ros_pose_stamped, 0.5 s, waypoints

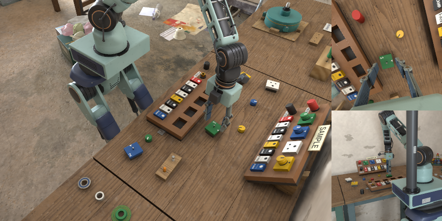R 550 -6 66, 0 0 -100, 99 -14 0, 60. Base. Camera 770 -602 777, -41 54 -74, 79 61 2
pose: {position: {x: 0.5496, y: -0.0060, z: 0.0661}, orientation: {x: -0.756, y: -0.655, z: 0.000, w: 0.003}}
gripper: {position: 0.0597}
base: {forward: 0.0000, left: 0.0000, turn_left: 0.000}

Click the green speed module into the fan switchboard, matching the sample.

pose: {position: {x: 0.5493, y: -0.0073, z: 0.0419}, orientation: {x: -0.756, y: -0.654, z: -0.002, w: 0.000}}
base: {forward: -0.0001, left: -0.0002, turn_left: 0.000}
